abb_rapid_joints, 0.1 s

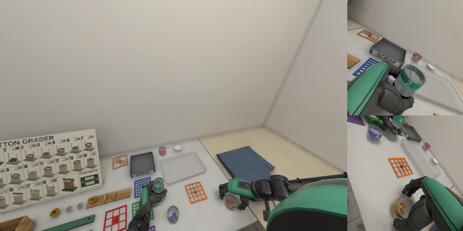R joints 32 107 -88 123 44 3 23, 247 -385 37, -1 1 -100, 88 48 0, 59, tips 15 10 124, 24 84 125, 7 84 125, -10 40 66, -21 39 59. L joints 16 22 -66 95 -47 -32 152, 416 -115 45, 30 -87 -40, -94 -33 0, 27, tips 15 -24 123, 23 -63 124, 7 -68 124, -10 -43 56, -22 -42 51. Torso joints 334. Base. Camera 104 -36 617, 80 -35 -48, -39 -92 2
T_ROB_R: MoveAbsJ [31.8,107.4,-87.6,122.8,43.7,2.6,23.4], vmax, fine, tool0;
T_ROB_R: g_MoveTo 58.6;
T_ROB_R: Set_thumb [15.3,10.1,124.1];
T_ROB_R: Set_index [23.6,83.7,125.3];
T_ROB_R: Set_middle [6.6,83.5,125.5];
T_ROB_R: Set_ring [-9.6,40.0,66.1];
T_ROB_R: Set_little [-21.1,39.1,59.4];
T_ROB_L: MoveAbsJ [16.0,21.7,-65.9,95.3,-47.1,-32.1,151.6], vmax, fine, tool0;
T_ROB_L: g_MoveTo 26.8;
T_ROB_L: Set_thumb [14.9,-23.7,123.3];
T_ROB_L: Set_index [23.0,-62.9,124.2];
T_ROB_L: Set_middle [7.0,-68.1,124.0];
T_ROB_L: Set_ring [-10.5,-42.8,55.5];
T_ROB_L: Set_little [-22.1,-42.2,51.0];
Set_torso [333.8];
Set_base [0.0,0.0,0.0];

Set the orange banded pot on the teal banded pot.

T_ROB_R: MoveAbsJ [32.0,107.4,-87.7,122.8,43.7,2.5,23.3], vmax, fine, tool0;
T_ROB_R: g_MoveTo 48.0;
T_ROB_R: Set_thumb [15.3,16.0,124.1];
T_ROB_R: Set_index [23.6,78.6,125.3];
T_ROB_R: Set_middle [6.6,78.4,125.5];
T_ROB_R: Set_ring [-9.6,39.9,66.0];
T_ROB_R: Set_little [-20.9,39.0,59.4];
T_ROB_L: MoveAbsJ [16.0,21.7,-65.9,95.2,-46.9,-32.0,151.7], vmax, fine, tool0;
T_ROB_L: g_MoveTo 12.0;
T_ROB_L: Set_thumb [18.6,-54.3,113.3];
T_ROB_L: Set_index [21.2,-49.8,120.0];
T_ROB_L: Set_middle [5.1,-50.0,117.0];
T_ROB_L: Set_ring [-10.2,-42.6,55.6];
T_ROB_L: Set_little [-21.4,-41.4,51.8];
